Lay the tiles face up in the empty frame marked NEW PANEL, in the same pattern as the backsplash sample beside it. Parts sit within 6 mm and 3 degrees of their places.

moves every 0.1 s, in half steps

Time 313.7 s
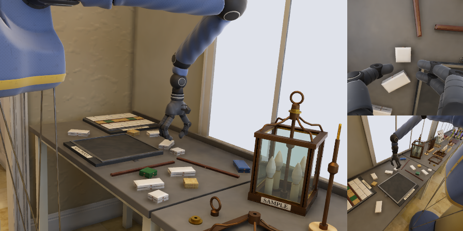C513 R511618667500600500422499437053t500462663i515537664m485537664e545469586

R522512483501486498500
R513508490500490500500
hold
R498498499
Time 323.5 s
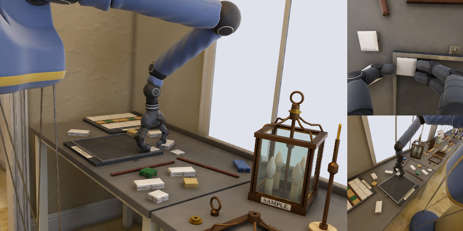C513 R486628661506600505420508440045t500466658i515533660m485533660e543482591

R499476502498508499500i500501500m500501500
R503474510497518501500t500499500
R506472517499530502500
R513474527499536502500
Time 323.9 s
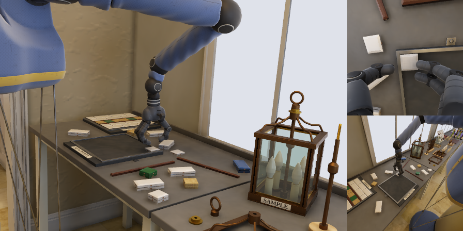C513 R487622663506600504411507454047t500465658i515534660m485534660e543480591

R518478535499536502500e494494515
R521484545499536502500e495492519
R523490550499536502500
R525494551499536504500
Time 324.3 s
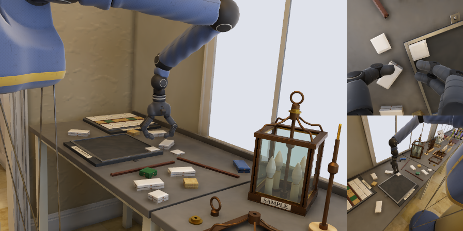C513 R493620673504600501402504480047t500465658i515534660m485534660e542479595

R526496549499538502500
R526498549499538502500
R524504548501536503500
R523510546501536503500
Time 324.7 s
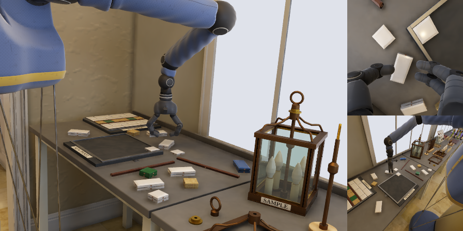C513 R499621684501600500400501508047t500465658i515534660m485534660e540481599

R518518535501536503500e488522519
R512520529502530501500
R506518517502520501500
R502512507500512500500
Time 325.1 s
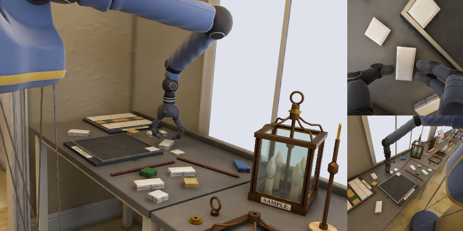C513 R501626689500600500404500528047t500465658i515534660m485534660e538486602

R499504502
hold
hold
R498496499
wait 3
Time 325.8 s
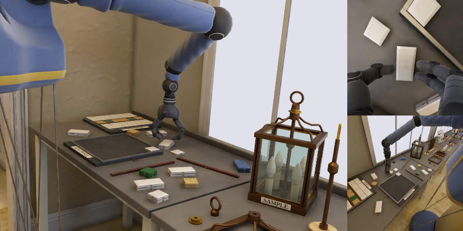C513 R502626689500600500404500529047t500465658i515534660m485534660e537486602

R496504500t500496505i500504504m500503504
R496512500
R496512499
R496510499503500499500
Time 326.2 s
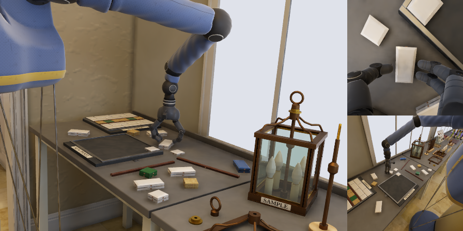C513 R502629690500600500404500529054t500461663i515538664m485537664e537488603

R496506499
R498504499
hold
hold
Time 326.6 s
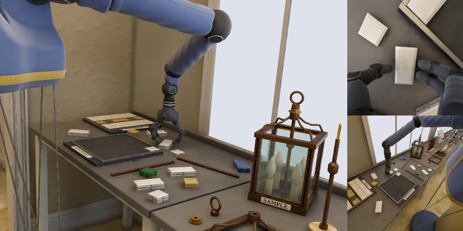C513 R502630690500600501404500529054t500461663i515538664m485537664e537489603

hold
R498502499t500506495i500494496m500495496
R498504499
R496502499i500495497
Rt500501499i500496499m500497499
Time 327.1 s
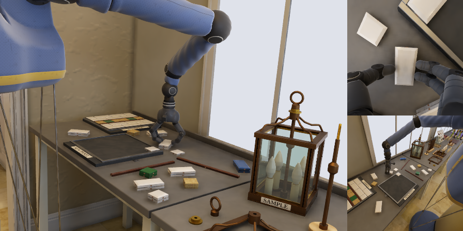C513 R501631690500600501404500529044t500467658i515533660m485533660e537489603

R498498499i500495500m500495500
Rt500501501i500495500m500495500
Rt500498502i500499500m500500499
Rt500502500i500499499m500499499
R498498499
Rt500503498i500498499m500498500
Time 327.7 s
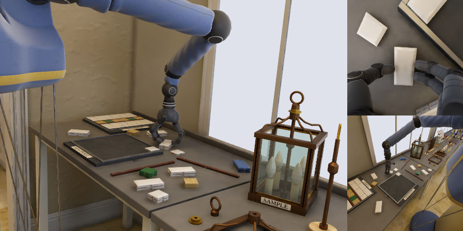C513 R502631690500600501404500529042t500465659i515530660m485530660e537489603

R497496501
hold
R498494499
Rt500503498m500497499
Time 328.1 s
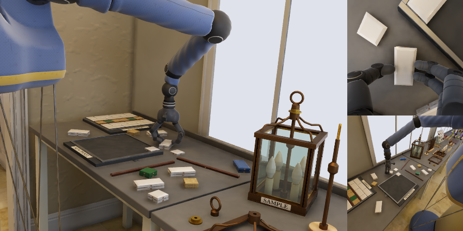C513 R502631690500600501404500529042t500465659i515530660m485530660e537489603

R496494499t500504498i500497499
R496492499m500496498
R498488499t500505498i500496499
R498484499m500495498
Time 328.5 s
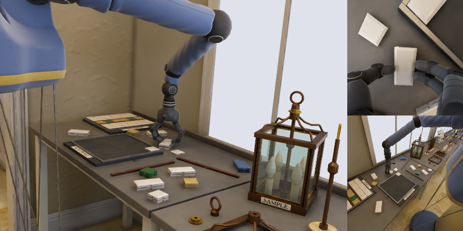C513 R502630690500600501404500529042t500465659i515530660m485530660e537489602

R494478498498494499500t500506498
R491470496498486499500i500495499m500494498
R483464493499476497500
R477464489500468496500
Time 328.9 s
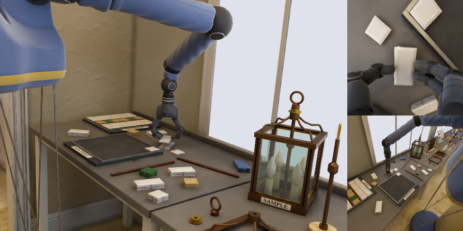C513 R500624689501600501402501519042t500465659i515530660m485530660e538485602

R466470482499464497500t500507497i500495498
R457478477499464497500e499482508
R453486477501464498500e499482508
R449490476501462498500e496492509
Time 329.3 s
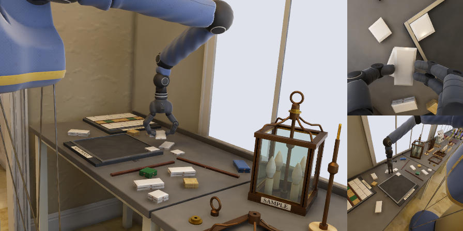C513 R492620685503600502400503492042t500465659i515530660m485530660e538480603

R446494473499462497500e497498507
R446496474500464496500e496500511
R447502475501464498500e493502512
R449508476501464498500
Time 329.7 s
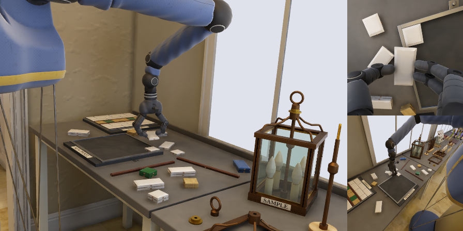C513 R481620679505600503407506464042t500465659i515530660m485530660e537480606

R457512479501464498500
R467518481501466498500
R477518487501474498500
R485516494501484498500
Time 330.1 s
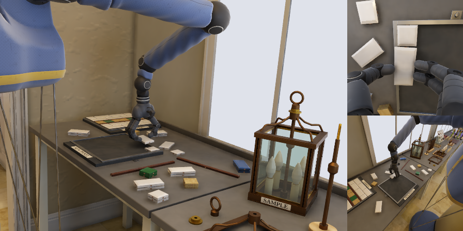C513 R474624676506600505418508443042t500465659i515530660m485530660e536482608

R491508496500492500500
R494500498
hold
hold
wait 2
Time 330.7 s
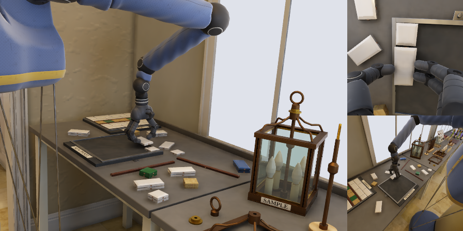C513 R473625675506600505421508440042t500465659i515530660m485530660e535483608

hold
R496506499
R494512498
R494512498
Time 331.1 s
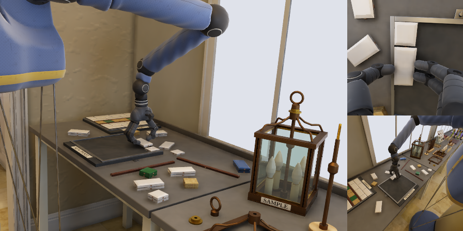C513 R472627675506600505421508440042t500465659i515530660m485530660e535484609

R498510499
R498506499
R496502499
R497500497
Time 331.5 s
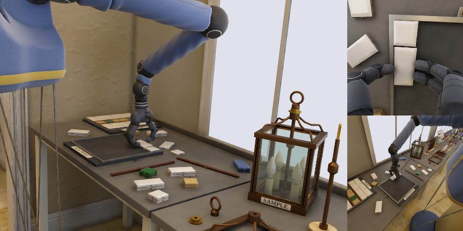C513 R472629675506600505421508440042t500465659i515530660m485530660e535485609

hold
R499498497
hold
R498496499
hold
Rt500505498i500497499m500495498
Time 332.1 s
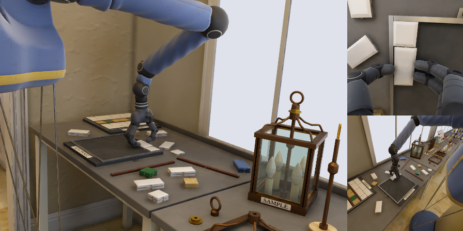C513 R472629675506600505421508440042t500465659i515530660m485530660e535485608

Rt500502499i500499499m500498499
Rt500499501i500501500m500501500
R501498503t500499502i500502500m500502500
R505496504
R505496504t500500499i500504500m500504500
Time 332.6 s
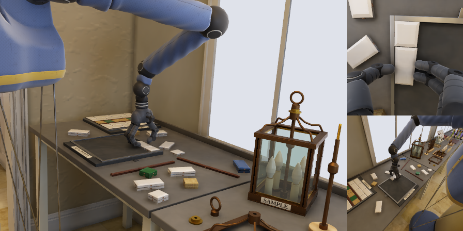C513 R473629675506600505421508440044t500464660i515531660m485531660e535485608

R503498503t500502498
R499498502t500501498
R497494501
R496488499t500499500
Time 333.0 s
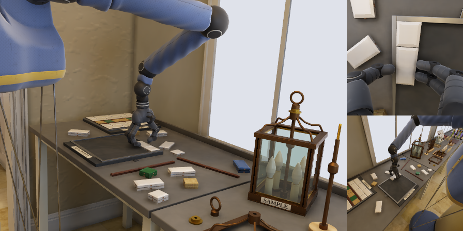C513 R474629676506600505421508440046t500466658i515534660m485534660e535485608

R496482499
R500476500500504500500
R504474501500512500500
R510474506499524502500
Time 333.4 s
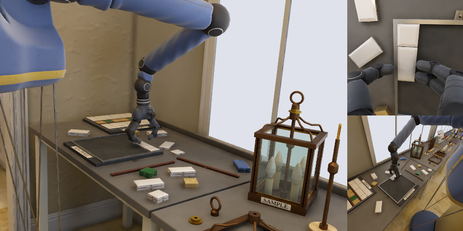C513 R474625676506600505418508443047t500465658i515534660m485534660e536483607

R517474511499534502500
R528478515499536502500
R536482518499536502500e506490490
R541488522499538504500
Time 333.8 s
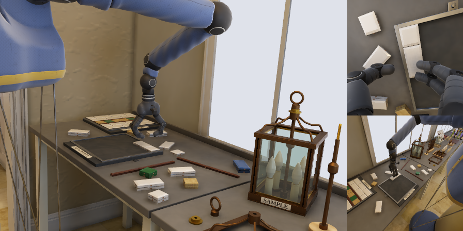C513 R481621679505600503406506466047t500465658i515534660m485534660e537481605

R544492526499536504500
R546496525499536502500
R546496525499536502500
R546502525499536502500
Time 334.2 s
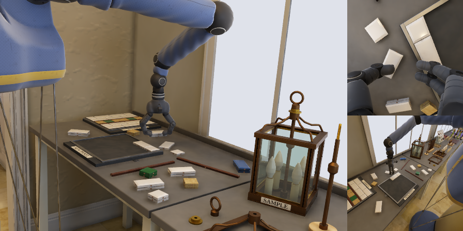C513 R491620684503600501400503494047t500465658i515534660m485534660e538482603

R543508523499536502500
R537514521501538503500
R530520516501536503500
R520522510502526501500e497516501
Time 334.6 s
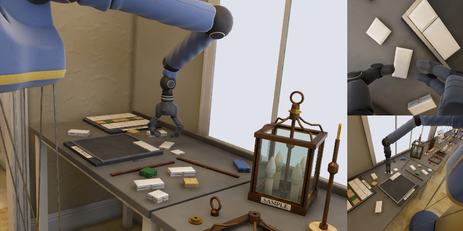C513 R500624689500600500402500522047t500465658i515534660m485534660e538486602

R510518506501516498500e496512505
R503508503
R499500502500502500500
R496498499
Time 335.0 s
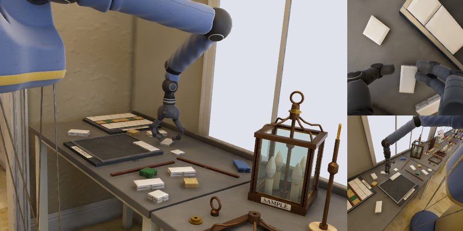C513 R502627690500600500404500529047t500465658i515534660m485534660e537487602

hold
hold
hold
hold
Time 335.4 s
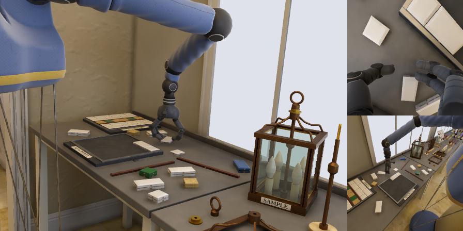C513 R502627690500600500404500529047t500465658i515534660m485534660e537487602

R497488507t500496504i500503504m500503504
R499478519
R500478539500502500500t500497504
R501484558
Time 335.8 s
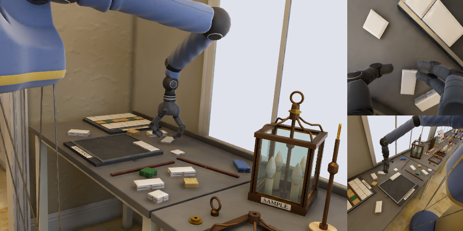C513 R502624696500600500404500530054t500461663i515537664m485537664e536486605

R504494579501502498500
R505502586501502498500
R502508565
R502510539
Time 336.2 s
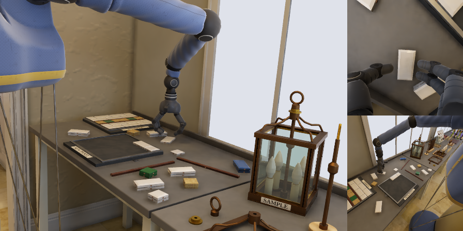C513 R503625711500600500405500531054t500461663i515537664m485537664e529488618

R500506515
hold
hold
hold
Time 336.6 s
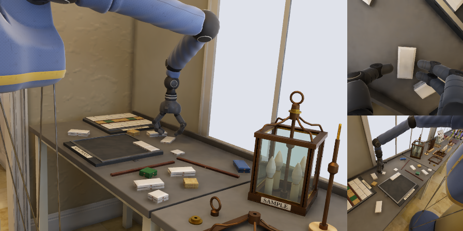C513 R504626712500600500405500530054t500461663i515537664m485537664e528489619

hold
hold
hold
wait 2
R496506500500502500500
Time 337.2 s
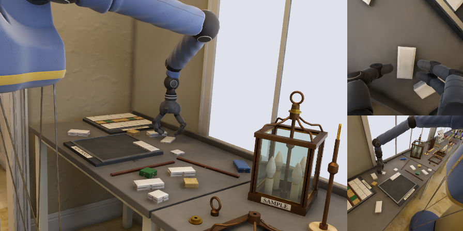C513 R503626713500600501405500530054t500461663i515537664m485537664e528489619

R495516502
R495520502
R497518503
R497516501
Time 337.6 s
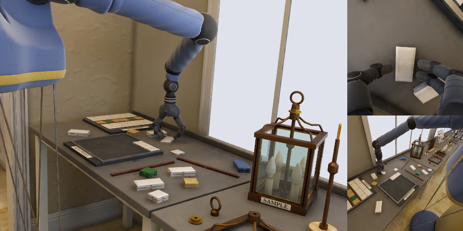C513 R503630713500600500405500531054t500461663i515537664m485537664e527492621

R498512499500500500500
R499506497
R499502497
R498500499
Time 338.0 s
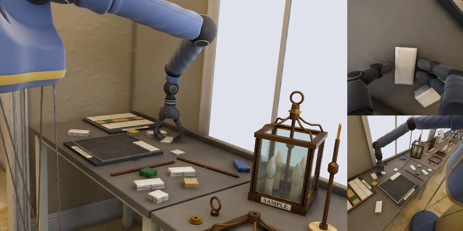C513 R503633713500600500405500531054t500461663i515537664m485537664e526494621

hold
hold
hold
R496502499t500506495i500495496m500495496
R496506499
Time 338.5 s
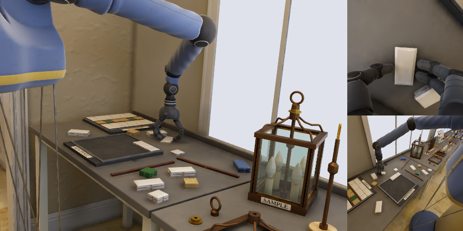C513 R503634713500600500405500531048t500464661i515535662m485535662e526494621

Rm500495497
R497498501t500498501i500497499m500497499
Rt500495503i500494499m500499499
hold
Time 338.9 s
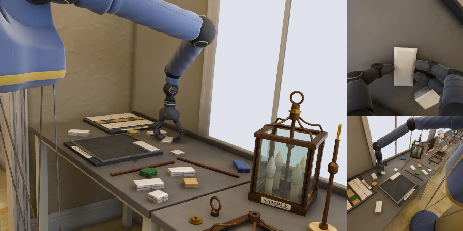C513 R503634713500600500405500531046t500463661i515530660m485532660e526495621

Rt500499501i500499500m500499500
Rt500505498i500499500m500497500
R498496499i500500499
Rt500505496i500498499m500497499
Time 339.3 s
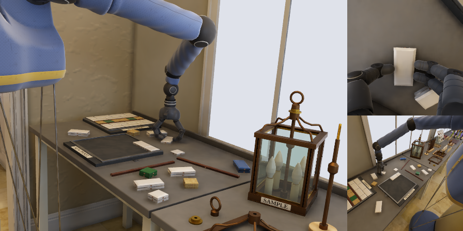C513 R503634713500600500405500531042t500465660i515529660m485530660e526494621

hold
R496496499t500502498
R498494499i500497499m500497499
R498494499t500503499
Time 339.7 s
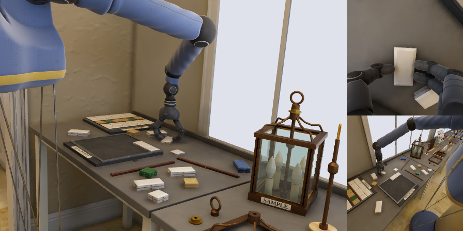C513 R503634713500600500405500531042t500465659i515529660m485529660e526494621

R498494499i500496499
R498492499t500504499m500496499
R498488499t500505499
R496484499i500495498m500496498
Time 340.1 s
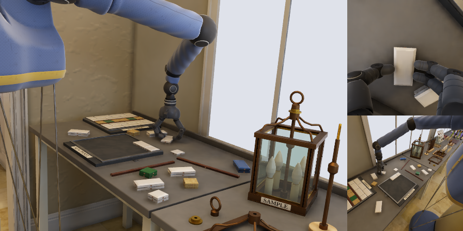C513 R503632713500600500405500531042t500465659i515529660m485529660e526494621

R493474497500494500500t500506498m500495498
R487462495500486500500t500507498i500494498
R476454491499476497500t500507497
R465454486500468496500
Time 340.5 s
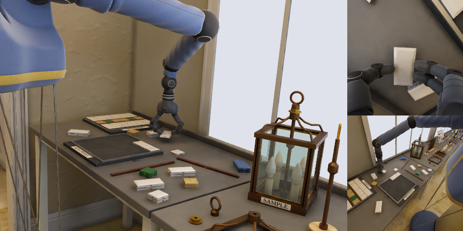C513 R499625712501600501402501518042t500465660i515529660m485529660e528489620

R448462480499462497500
R435472474499462497500e498478510
R424482470499462497500e495482513
R418488468499462497500e492490516
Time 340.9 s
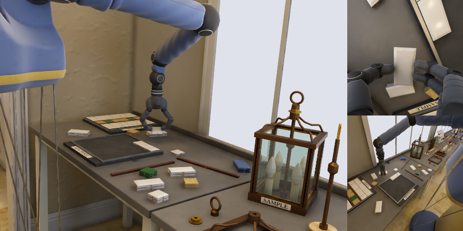C513 R485620706503600501401504489042t500465659i515529660m485529660e528483621

R418492468499462497500e492494514
R419498466501464498500e489500517
R418502468501464498500
R420506469501462498500
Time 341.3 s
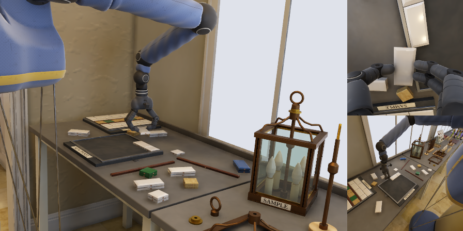C513 R468620700505600503408506462042t500465659i515529660m485529660e526482625

R431514473501462498500
R446518479501464498500
R463518485500474500500
R478514491500484500500
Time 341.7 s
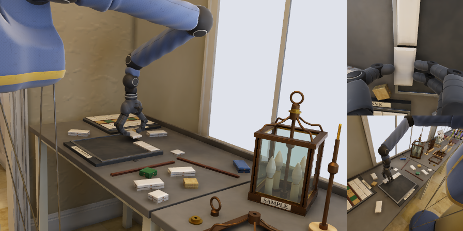C513 R458624696505600505419507442042t500465659i515529660m485529660e523485628

R489508496500492500500
R494500498
hold
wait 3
Rt500506498i500494497m500494497
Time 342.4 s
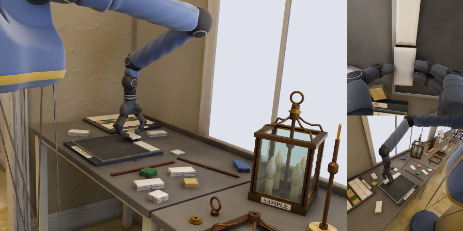C513 R457625695505600505420507440042t500465659i515529660m485529660e523486629

hold
hold
R496506499501500498500
R495514496
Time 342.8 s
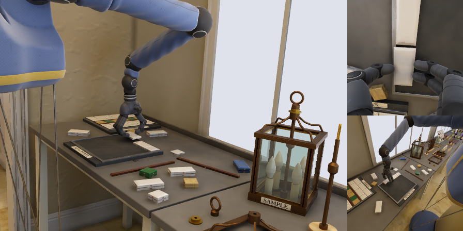C513 R457626695506600505420507440042t500464660i515528659m485528659e522486629

R493514495
R494510498
R496508499
R498504499
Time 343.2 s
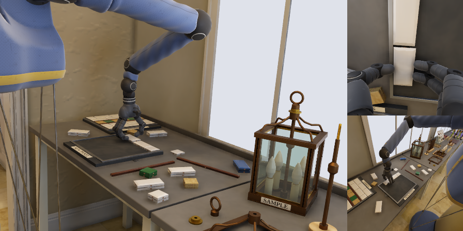C513 R456629695506600505420508440042t500464660i515528659m485528659e522488629

R499500497
R500498496
hold
hold
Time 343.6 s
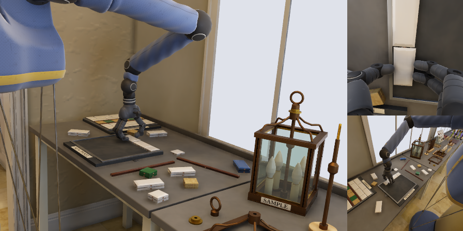C513 R456629694506600505420508440042t500464660i515528659m485528659e522489629

hold
Rt500504499i500497499m500497499
Rt500501500i500499500m500499500
R501496503t500499502i500502500m500502500
R504496506t500499501
R506496507
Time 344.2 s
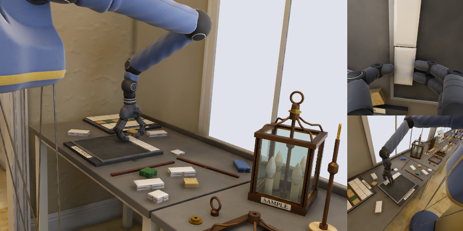C513 R457629695506600505421508440044t500464661i515530659m485530659e522489629

R505498504t500502498
R503498503i500499500
R502496501m500498500
R500492500
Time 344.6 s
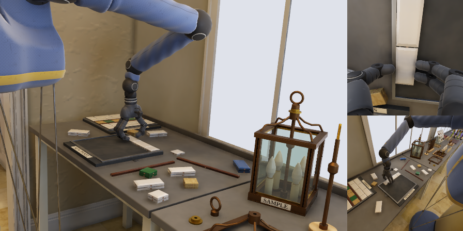C513 R458629695506600505421508440045t500465660i515532660m485532660e522488629

R498486499i500496499m500497499
R501480498m500496499
R504476495i500496498
R514474491i500496498
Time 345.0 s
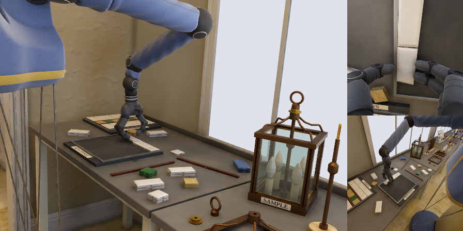C513 R459626695506600505421508440042t500465659i515530659m485529659e523486628

R524472483499498502500t500500499i500502500m500503500
R540474475i500505501m500505500
R558480467497498501500m500504501e537476448
R569486460497496503500t500499500i500503501m500503501e539480440
